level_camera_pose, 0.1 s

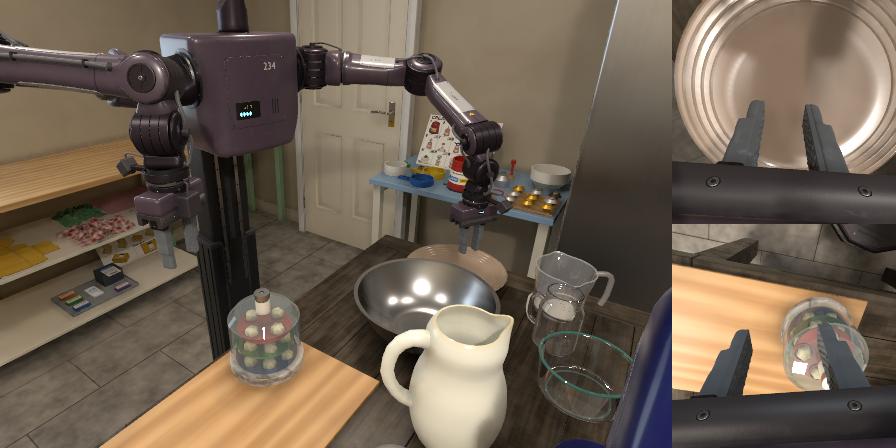R -266 361 648, 0 100 0, 34 0 94, 50. L 342 529 980, 0 100 0, -91 0 -41, 30. Base. Camera 618, 0 43 90, 100 0 0
R433590412500600500534500594050 L586632495500600500409500459030 B500500500

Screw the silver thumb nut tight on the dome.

done
